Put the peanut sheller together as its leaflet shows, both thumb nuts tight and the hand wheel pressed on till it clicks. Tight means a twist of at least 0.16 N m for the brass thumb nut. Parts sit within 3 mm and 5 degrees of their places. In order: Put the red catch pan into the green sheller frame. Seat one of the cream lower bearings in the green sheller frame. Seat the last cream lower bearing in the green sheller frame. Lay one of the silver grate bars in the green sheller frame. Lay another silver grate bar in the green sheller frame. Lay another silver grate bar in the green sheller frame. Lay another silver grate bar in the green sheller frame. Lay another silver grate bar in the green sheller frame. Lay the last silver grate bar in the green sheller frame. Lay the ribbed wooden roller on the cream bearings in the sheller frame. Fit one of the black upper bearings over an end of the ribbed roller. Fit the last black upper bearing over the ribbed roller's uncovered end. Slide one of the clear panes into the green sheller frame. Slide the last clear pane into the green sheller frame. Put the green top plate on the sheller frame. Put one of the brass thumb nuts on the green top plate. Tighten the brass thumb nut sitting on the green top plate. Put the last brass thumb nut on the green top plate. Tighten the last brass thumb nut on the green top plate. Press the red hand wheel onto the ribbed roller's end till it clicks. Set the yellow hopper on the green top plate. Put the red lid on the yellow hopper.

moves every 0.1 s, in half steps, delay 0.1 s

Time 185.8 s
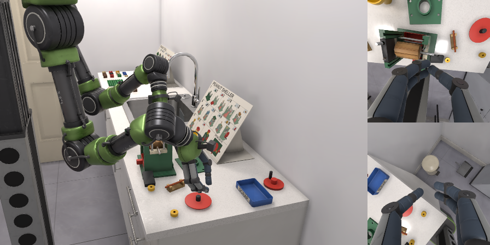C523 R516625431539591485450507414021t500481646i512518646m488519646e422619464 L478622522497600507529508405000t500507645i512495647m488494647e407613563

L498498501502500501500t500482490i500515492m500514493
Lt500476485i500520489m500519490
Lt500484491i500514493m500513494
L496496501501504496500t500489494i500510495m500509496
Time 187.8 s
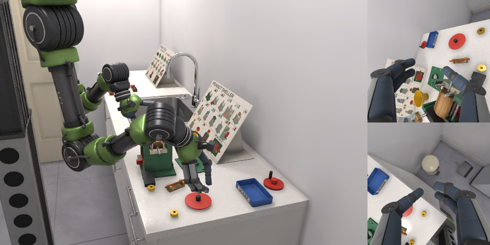C523 R516625431539591485450507414021t500481646i512518646m488519646e423619464 L477614511585550487448579467054t500537646i512465646m488465646e383620569

L494512477557576471500
L494514477558576474500
L494518477559578476500
L494520477559578478500
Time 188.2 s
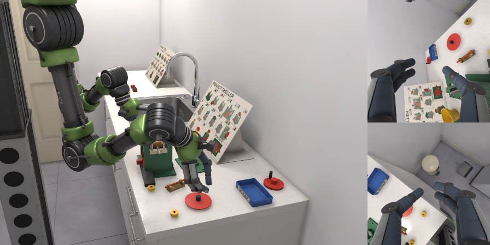C523 R516625431539591485450507414021t500481646i512518646m488519646e423619464 L476616506581544462462590521054t500537646i512465646m488465646e380620571

L496522480560578481500
L496524480560576483500
L495528482561576485500
L495532482562576488500
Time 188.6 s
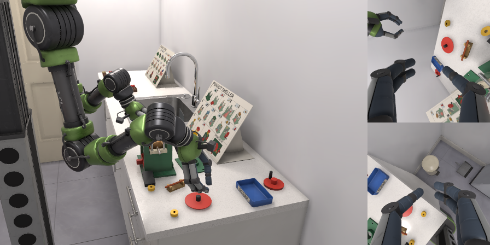C523 R516625431539591485450507414021t500481646i512518646m488519646e423619464 L476621502566552445490578562054t500537646i512465646m488465646e382620569

L494536484565576493500
L494538486566574495500
L493542488567574499500
L493546488566574503500
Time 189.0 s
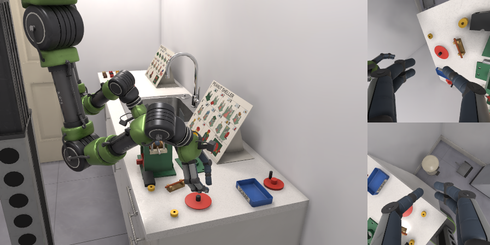C523 R516625431539591485450507414021t500481646i512518646m488519646e422619464 L475627499546568444520554582054t500537646i512465646m488465646e386619566

L494550492567572506500
L494552494567572508500
L492556498568572510500
L492560500567572514500
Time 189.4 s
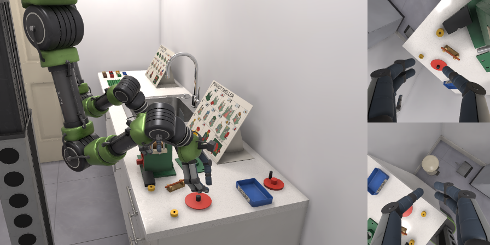C523 R516625431539591485450507414021t500481646i512518646m488519646e422619464 L474637498520591463557520579054t500537646i512465646m488465646e393616558

L491566503568570518500
L490570505569568521500
L489574509570566525500
L490578514569562527500
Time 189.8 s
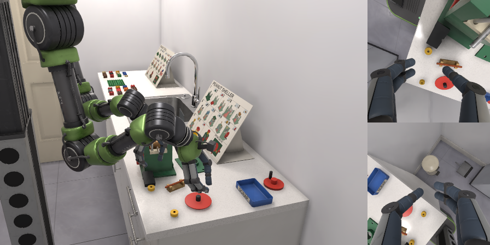C523 R516625431539591485450507414021t500481646i512518646m488519646e422619464 L472649499500600497584502555054t500537646i512465646m488465646e398613551

L488578517566556530500
L490572520558548530500
L492548514539532522500
hold
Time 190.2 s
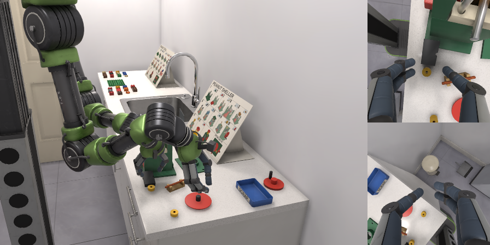C523 R516625431539591485450507414021t500481646i512518646m488519646e422619464 L471661503488594533596503529054t500537646i512465646m488465646e403609544

hold
hold
hold
hold
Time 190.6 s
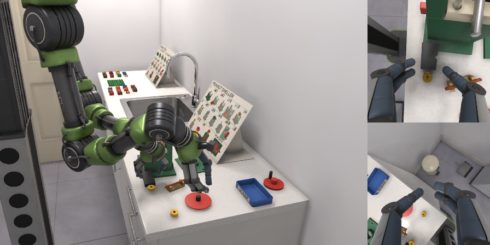C523 R516625431539591485450507414021t500481646i512518646m488519646e422619464 L470662503487593535596503527054t500537646i512465646m488465646e403609543

hold
hold
hold
L496500501
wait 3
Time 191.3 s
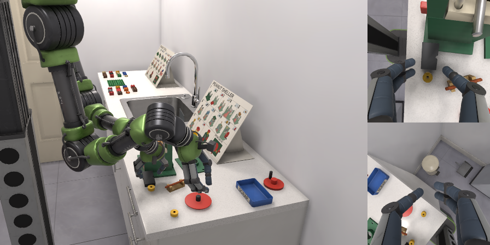C523 R516625431539591485450507414021t500481646i512518646m488519646e422619464 L470662503487593535596503527054t500537646i512465646m488465646e403609543

L496516505501500498500
L495534511
L491548516501498498500
L490550518501498498500
L493542517
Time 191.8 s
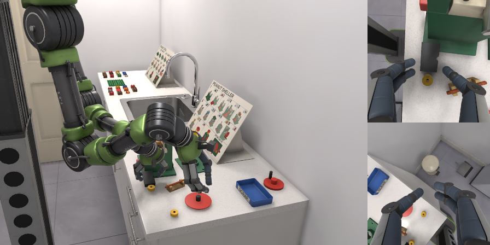C523 R516625431539591485450507414021t500481646i512518646m488519646e422619464 L470666504487593536596503528054t500537646i512465646m488465646e402609544

L493532515
L495520509
hold
hold
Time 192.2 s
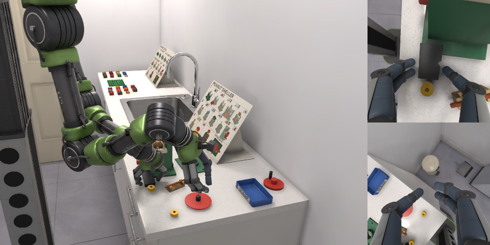C523 R516625431539591485450507414021t500481646i512518646m488519646e422619464 L469673506488593536596502528054t500537646i512465646m488465646e401610545

hold
Rt500497500i500503500m500503500 Lt500496500i500504501m500504501
Lt500495500i500505501
Rt500497500 Lt500495500i500505500m500505500
Lt500495500i500506500m500505500
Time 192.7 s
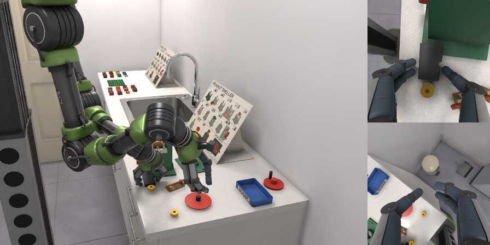C523 R516625431539591485450507414026t500478646i512521646m488521647e422619464 L469673506487593535596502528049t500533646i512469647m488466647e401610545

Lt500495500i500506500m500505500
Lt500494500i500506500m500505500
Lt500499500i500501500m500505500
Lm500505500
